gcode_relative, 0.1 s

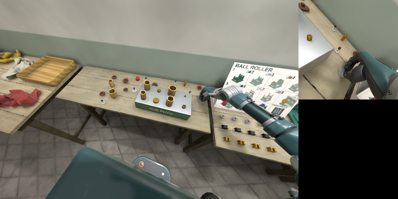R 635 -180 37, 0 1 -100, 92 38 1, 6, tips 15 35 124, 24 57 126, 6 57 126, -10 40 66, -22 39 60. Base. Camera 121 22 617, 53 21 -82, 36 -93 0

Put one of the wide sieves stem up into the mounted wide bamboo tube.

G91 G1 X0.0 Y0.0 Z0.0 A0.0 B0.0 C0.0 S0.0
M100 (thumb) 0.0 -4.0 0.1
M100 (index) 0.1 -1.6 0.1
M100 (middle) 0.0 -2.4 0.1
